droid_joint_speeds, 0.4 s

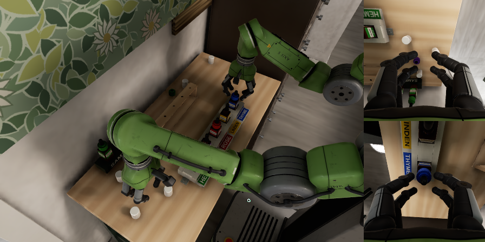R joints -2 -22 32 98 126 140 120, 384 -188 89, 0 0 -100, 99 13 0, 38, tips 18 -27 147, 18 27 146, -18 25 146, -18 -24 146. L joints 21 -23 62 70 127 139 17, 425 328 139, 0 0 -100, -1 100 0, 28, tips 18 22 147, 18 -22 147, -18 -22 147, -18 22 147. Torso joints 826. Base. Camera 208 511 763, 32 -53 -78, -84 -54 2

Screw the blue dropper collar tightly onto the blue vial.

[-0.06, -0.05, 0.27, -0.29, 0.09, -0.11, -2.00, 0.70, 0.000, 0.000, 0.000, 0.000, 0.000, 0.000, 0.000, 0.003, 0.001, 0.000, 0.000, 0.000, 0.00, 0.00, 0.00, 0.00, 0.00, 0.00, 0.00, 0.78, 0.000, 0.000, 0.000, 0.000, 0.000, 0.000, 0.000, 0.000, 0.000, 0.000, 0.000, 0.000, 0.000, 0.000, 0.000, 0.000]
